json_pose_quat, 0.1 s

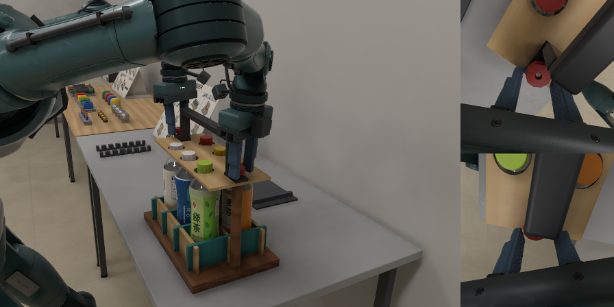R 446 -208 989, -3 6 -100, 91 42 0, 36. L 434 112 988, 3 -6 -100, -91 -42 0, 36. Base. Camera 107 -806 1262, 44 83 -33, 89 -46 2
{"right": {"position": [0.446, -0.208, 0.989], "rotation": [0.028, -0.537, -0.843, -0.018], "gripper": 0.036}, "left": {"position": [0.434, 0.112, 0.988], "rotation": [0.017, 0.843, -0.537, 0.028], "gripper": 0.036}, "base": [0.000, 0.000, 0.000]}

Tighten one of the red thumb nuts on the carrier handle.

{"right": {"position": [0.449, -0.206, 0.988], "rotation": [0.031, -0.354, -0.935, -0.013], "gripper": 0.026}, "left": {"position": [0.432, 0.110, 0.988], "rotation": [0.011, 0.935, -0.354, 0.030], "gripper": 0.025}}
